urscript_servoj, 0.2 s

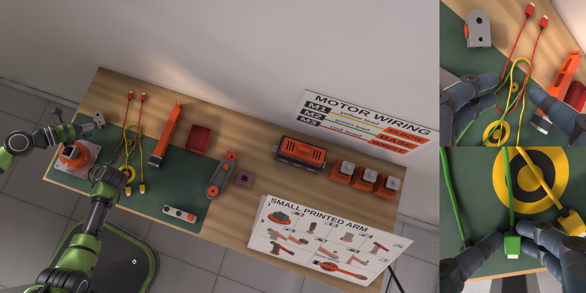R joints -20 4 63 44 -63 90, 414 -26 18, -4 0 -100, 2 -100 0, 14, tips 0 -18 146, 12 12 147, -12 15 147. L joints -10 -9 89 65 -28 91, 542 85 153, 52 -16 -84, 55 -69 47, 31, tips 0 25 146, 12 -23 147, -12 -23 147. Torso joints 816. Base. Camera 396 -486 1285, 25 13 -96, 46 -89 -1
servoj([-0.3452, 0.0694, 1.1068, 0.7744, -1.0963, 1.5679]) # right
rq_move(226) # right
set_thumb([0.000, -0.018, 0.146]) # right
set_index([0.012, 0.012, 0.147]) # right
set_middle([-0.012, 0.015, 0.147]) # right
servoj([-0.1694, -0.1535, 1.5551, 1.1411, -0.4878, 1.5858]) # left
rq_move(193) # left
set_thumb([0.000, 0.025, 0.146]) # left
set_index([0.012, -0.023, 0.147]) # left
set_middle([-0.012, -0.023, 0.147]) # left
set_torso([0.816])
set_base([0.000, 0.000, 0.0000])

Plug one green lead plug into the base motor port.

servoj([-0.3459, 0.0756, 1.0885, 0.7740, -1.0899, 1.5638]) # right
rq_move(235) # right
set_thumb([0.000, -0.016, 0.146]) # right
set_index([0.012, 0.006, 0.147]) # right
set_middle([-0.012, 0.014, 0.147]) # right
servoj([-0.1687, -0.1524, 1.5549, 1.1395, -0.4890, 1.5880]) # left
rq_move(192) # left
set_base([0.000, 0.000, -0.0002])
